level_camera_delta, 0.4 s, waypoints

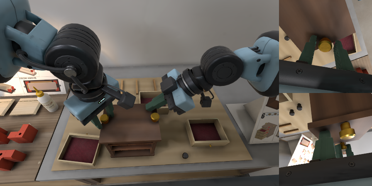R 34 329 221, -68 73 -3, 5 1 -100, 0. L -99 323 177, 0 100 0, -61 0 -79, 35. Base. Head -3 50. Camera 520, 0 77 64, 100 0 0

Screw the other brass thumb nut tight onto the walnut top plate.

R501510501499500498500 L501501501500514500483 E500500
